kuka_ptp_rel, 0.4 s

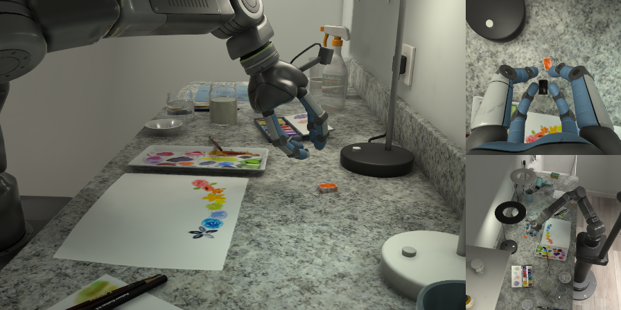R joints 53 56 99 108 101 -69 10, 559 111 82, 50 6 -87, -52 -78 -35, 29, tips 0 -22 146, 22 0 146, 0 23 147, -22 0 147. Camera 502 -658 322, -8 94 -32, 100 9 -1

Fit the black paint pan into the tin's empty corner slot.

PTP_REL {A1 -15.00, A2 -2.71, A3 -4.96, A4 -4.85, A5 -0.25, A6 -1.93, A7 5.52}
GRIP(26.7)
SET_ring({ring_x 1.0, ring_y 0.1, ring_z -0.9})
